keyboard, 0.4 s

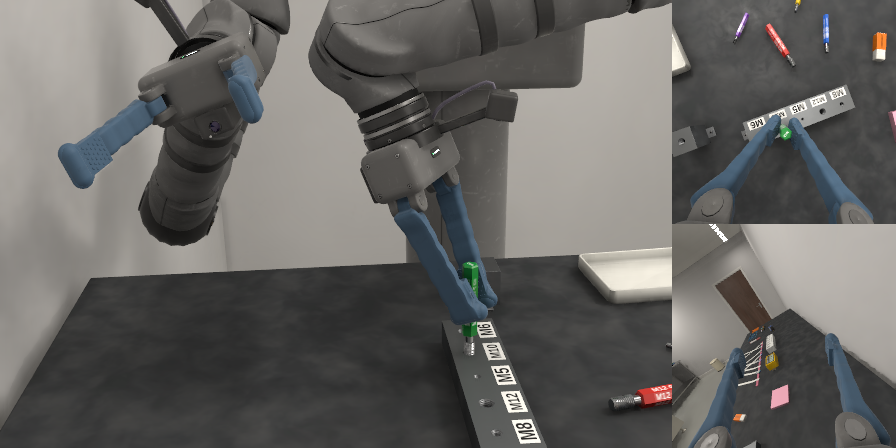R -133 151 608, -8 7 -99, -93 34 10, 124. L 108 344 707, 36 91 -19, -47 0 -88, 11. Camera 421, -1 35 94, 100 4 0

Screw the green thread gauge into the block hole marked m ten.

L> a1 f1 s1 e44 x11
